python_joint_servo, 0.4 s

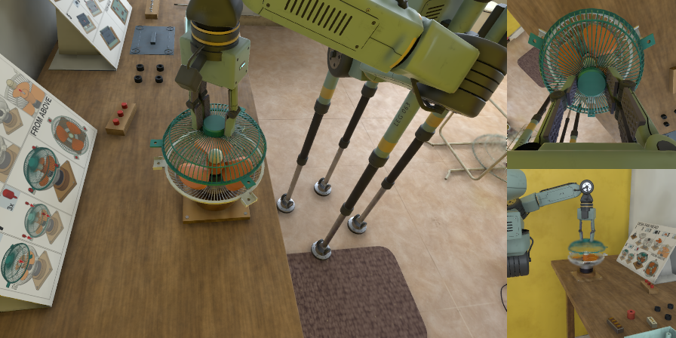R joints -68 114 69 100 -119 -105 105, 659 84 217, 0 0 -100, 56 -83 0, 42. Torso joints 578. Base. Camera 844 437 575, -40 -50 -77, -84 53 10
arm.servo_j([-1.181, 1.990, 1.200, 1.750, -2.072, -1.828, 1.833])
arm.gripper.move(0.042)
torso.move(0.578)
base.move(0.000, 0.000, 0.000)

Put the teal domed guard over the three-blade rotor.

arm.servo_j([-1.199, 1.951, 1.246, 1.802, -2.024, -1.776, 1.811])
arm.gripper.move(0.037)
